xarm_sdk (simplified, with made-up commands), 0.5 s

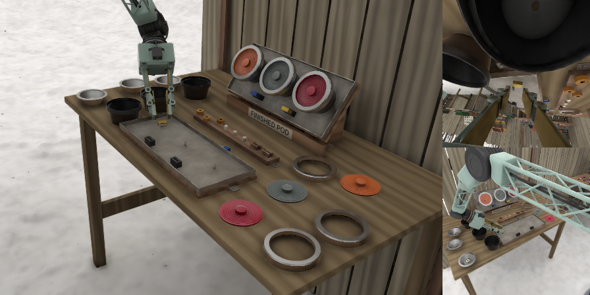R 813 107 59, -32 -73 -61, 92 -40 0, 37. Base. Camera 106 -1147 679, 54 70 -46, 81 -59 5
arm.set_servo_cartesian([812.9, 107.5, 59.5, -179.6, 52.5, 67.1])
arm.set_gripper_position(179)
base.move(0.0, 0.0, 0.0)

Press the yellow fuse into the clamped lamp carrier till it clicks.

arm.set_servo_cartesian([812.9, 107.4, 44.2, -179.9, 52.1, 67.1])
base.move(-0.1, 0.0, 0.0)
